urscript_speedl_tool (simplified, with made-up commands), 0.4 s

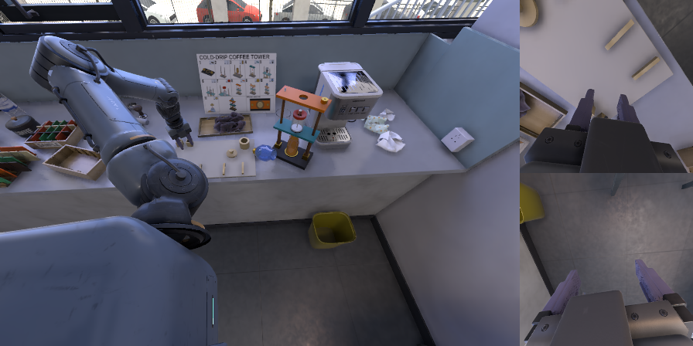R 406 769 -265, 0 100 0, 16 0 -99, 94. L -370 628 617, 0 100 0, -78 0 -62, 41. Base. Head 81 55. Camera 1716, 0 82 57, 100 0 0

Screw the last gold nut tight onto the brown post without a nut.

right: speedl(in_tool([0.000, 0.000, 0.000, 0.00, 0.00, 0.00]), a=5)
right: rq_move(0)
left: speedl(in_tool([-0.154, 0.135, 0.108, 0.00, -0.01, -0.66]), a=5)
left: rq_move(144)
set_base([0.000, 0.000, 0.000])
set_head([0.00, 0.00])
